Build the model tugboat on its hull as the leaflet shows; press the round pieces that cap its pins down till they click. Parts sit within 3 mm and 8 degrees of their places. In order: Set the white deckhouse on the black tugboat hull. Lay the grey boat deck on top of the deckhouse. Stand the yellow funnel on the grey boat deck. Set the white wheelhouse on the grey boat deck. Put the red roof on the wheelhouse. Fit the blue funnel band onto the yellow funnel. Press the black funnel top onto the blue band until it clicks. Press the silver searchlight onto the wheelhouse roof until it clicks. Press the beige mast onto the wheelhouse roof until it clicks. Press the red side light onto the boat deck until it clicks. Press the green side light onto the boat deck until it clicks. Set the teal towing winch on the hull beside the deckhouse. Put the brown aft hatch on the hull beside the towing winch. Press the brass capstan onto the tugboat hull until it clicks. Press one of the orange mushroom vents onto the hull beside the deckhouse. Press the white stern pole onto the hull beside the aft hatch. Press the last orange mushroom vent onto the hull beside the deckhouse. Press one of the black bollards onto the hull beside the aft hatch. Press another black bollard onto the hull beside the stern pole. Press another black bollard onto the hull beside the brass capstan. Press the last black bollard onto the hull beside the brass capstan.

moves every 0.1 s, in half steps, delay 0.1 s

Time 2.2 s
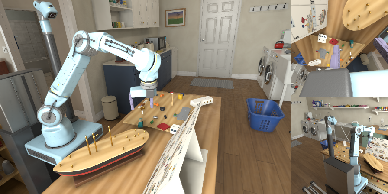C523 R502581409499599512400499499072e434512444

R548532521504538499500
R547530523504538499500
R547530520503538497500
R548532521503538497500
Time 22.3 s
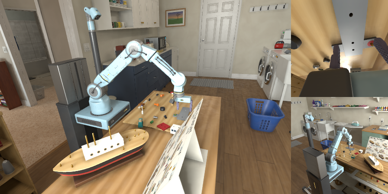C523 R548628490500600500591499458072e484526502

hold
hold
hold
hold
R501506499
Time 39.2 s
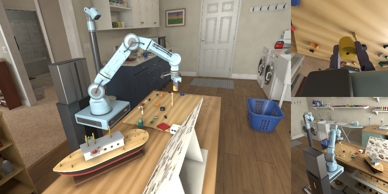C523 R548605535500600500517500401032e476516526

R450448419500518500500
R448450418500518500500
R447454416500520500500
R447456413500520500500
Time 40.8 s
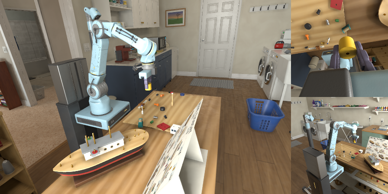C523 R499574459500600501457501410032e438496505

R442494407499522501500
R443498406499522501500
R443502406500522500500
R442506407499522499500
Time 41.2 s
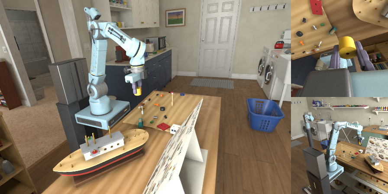C523 R487573439500600501443501418032e437498499

R440510406499522499500e517516458
R443514409500520500500e518520454
R446520409499520501500
R444524410499520501500
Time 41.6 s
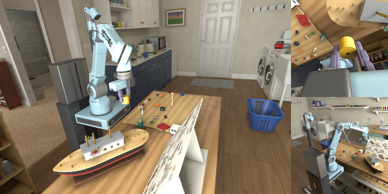C523 R474575419501600501430501428032e440501490

R451528421500518500500
R457530431500516500500
R468532448499512499500
R477532465499510499500
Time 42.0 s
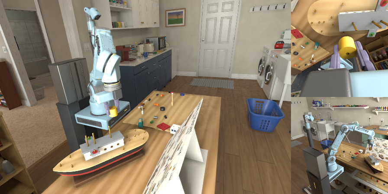C523 R463581401500600501421501438032e442507477

R488526481
R496520493
hold
hold
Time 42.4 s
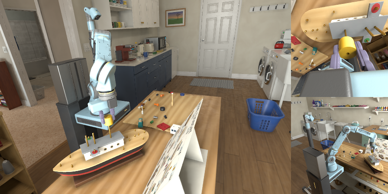C523 R460586396501600500419501442032e443510472

hold
R499504499501500501500
R497508497501500504500
R499508499
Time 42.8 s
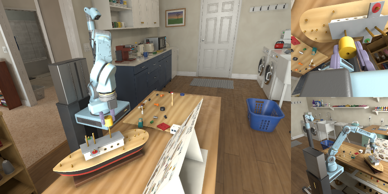C523 R459587396500600500419500442032e443510472

R500506500
R499508501
R500510500
R500508500
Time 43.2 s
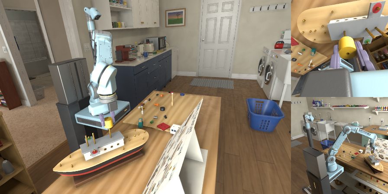C523 R459589396499600501419500442032e444511471

R500508500
R500506500
hold
hold
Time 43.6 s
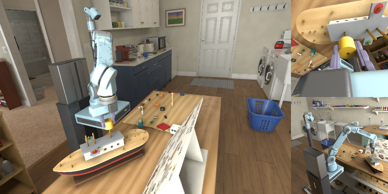C523 R459590396499600500419500442032e444511471

R500508500
R500520500501500499500
R500532500
R500540500
R500542500
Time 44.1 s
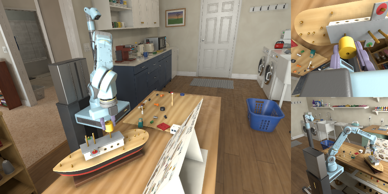C523 R459594396500600501419500442032e444512470

R500540500
R500530500
R500520500
hold
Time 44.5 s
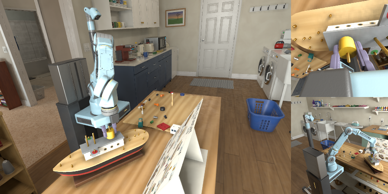C523 R459603396500600501419501442032e446514467

R500502500
hold
hold
R500502500500500500513
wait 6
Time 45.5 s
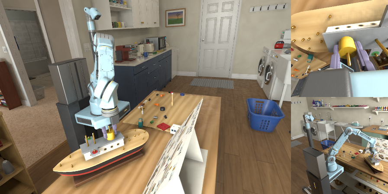C523 R459604396500600501419500442033e446515467

hold
R500494500
R501486501
R503472503
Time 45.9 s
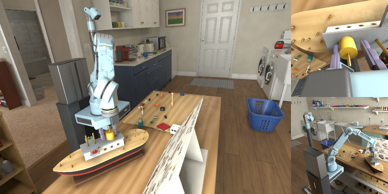C523 R459603396500600501419500442045e446514467

R501456501
R511448503500504500500
R530444513500512500500
R555448526500520500500
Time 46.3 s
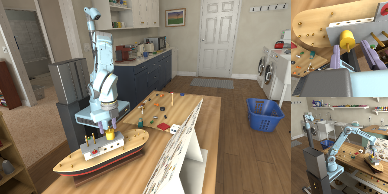C523 R460595397500600501418500443045e445512470

R576458537500530500500
R588476542500536500500
R596490545501536499500
R596504545501538499524
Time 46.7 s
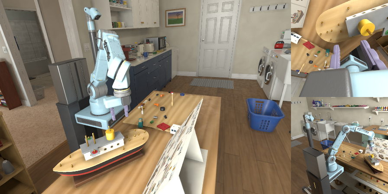C523 R475586404500600500408500461045e450510477

R595516544501538501500
R596526545501538501500
R596532545500538500500
R594538545500536500500e562532528
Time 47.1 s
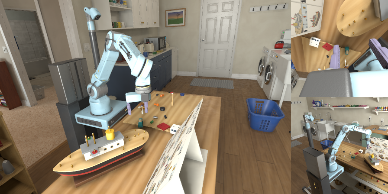C523 R497589413499600501401499489069e461514483

R590544544501536499500e564536526
R590550544501536499500e561542523
R584556540500534500500
R584562540500532500500
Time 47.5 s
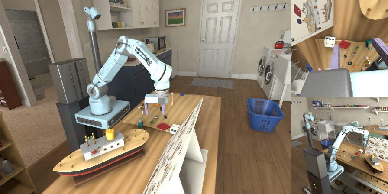C523 R516598423500600501401500517069e475522488

R581566537500530500500
R572566533500528497500
R561564529500524497500
R544556522500518500500
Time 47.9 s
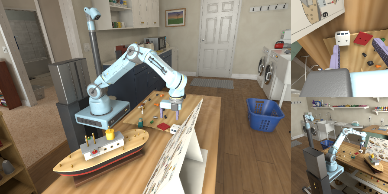C523 R534612431500600501408500539069e487534492

R533552516500514500500
R521540508500508500500
R508526503
R501516501
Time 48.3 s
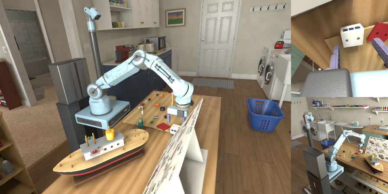C523 R542623434500600501413499549069e493542493

hold
hold
hold
R497508500
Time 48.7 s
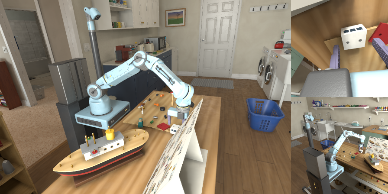C523 R542625434500600501413500549069e494543493

R493516501501500499500
R493526501
R493530501
R496528501
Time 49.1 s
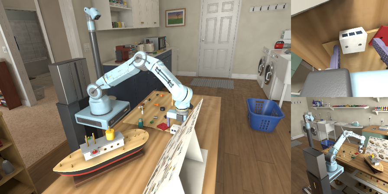C523 R541629435500600501413500549069e494544493

R496518501
R497508503
R499502501
hold
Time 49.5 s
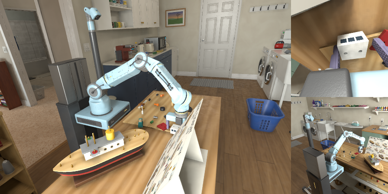C523 R540633435500600501413500549069e495545492

R500500500500500500460
R500500500500500500460
R500500500500500500460
R500500500500500500460
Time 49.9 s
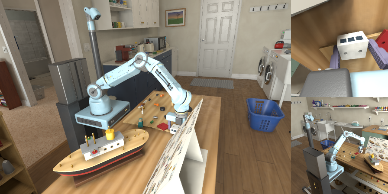C523 R540633435500600501413500549052e495545492

R500500500500500500490
R500500500500500500490
R501500499500500500490
hold
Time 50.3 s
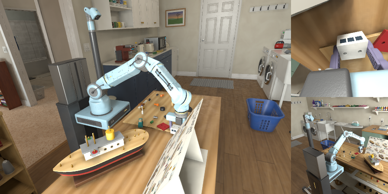C523 R540633435500600501413500549051e495545492

R500500500
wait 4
R500490500
R497478500
R490464495500498500500
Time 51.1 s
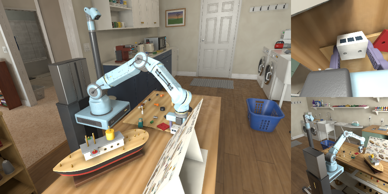C523 R540632435500600501413500549051e495545492

R479456489500494500500
R464444481500490500500
R452438476500486500500
R441432470500482500500
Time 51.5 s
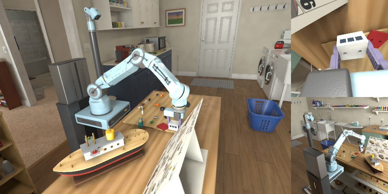C523 R535623433501600501411500545051e490538492

R431432465500478500500
R424432460499476501500
R422436460499476501500
R420440458500476500500
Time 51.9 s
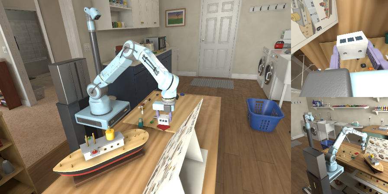C523 R521608425501600501405500531051e479526489

R416442457500474500500
R415448455499472501500
R415452455499472501500
R411456454500472500500
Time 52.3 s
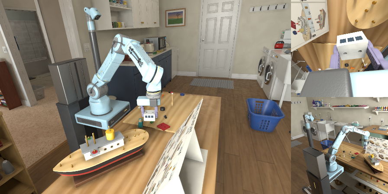C523 R503595417501600501401500511051e467517485

R409460455500472500500
R411464454499472501500
R408468451499472501500
R405472450500472500500
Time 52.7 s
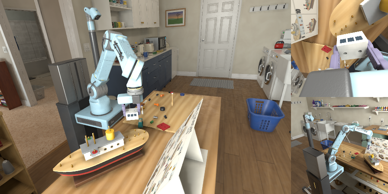C523 R484587407500600501401500490051e455512480

R407478452500472500500
R404486452499470501500
R407492452499470501500
R416502457500474500500
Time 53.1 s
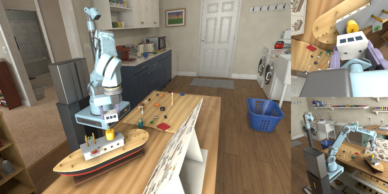C523 R463582396500600501405500468051e445510473

R426512462500478500500
R445520471500482500500
R463524479500488500500e494510481
R481524490499494501500
